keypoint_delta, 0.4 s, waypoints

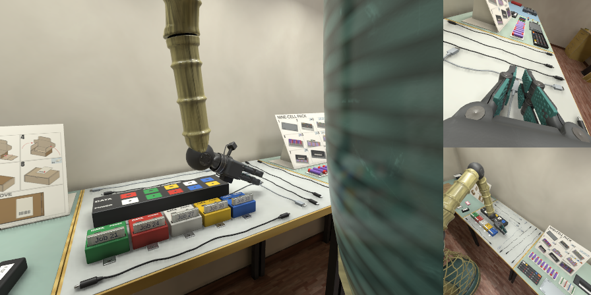R 115 250 714, 79 44 43, 47 0 -88, 15. Base. Camera 1096, 0 20 98, 100 2 0

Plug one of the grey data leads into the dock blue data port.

R504419494487539475473539501 B500500500
